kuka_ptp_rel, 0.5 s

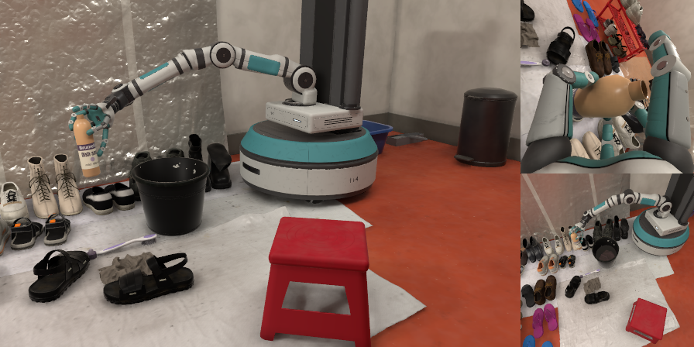R joints 14 67 49 84 46 -10, 941 -39 354, 75 54 -37, 55 -83 -8, 53, tips 0 -35 145, 89 -29 145, 18 27 145, -21 30 146, -89 -29 145. Torso joints 13. Camera 1219 1555 694, -50 -81 -31, -85 53 0

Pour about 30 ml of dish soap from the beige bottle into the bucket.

PTP_REL {A1 -2.99, A2 -19.22, A3 30.24, A4 13.17, A5 -3.38, A6 3.39}
GRIP(38.6)
SET_middle({middle_x 1.1, middle_y -0.2, middle_z 0.0})
SET_ring({ring_x -0.7, ring_y -1.5, ring_z 0.0})
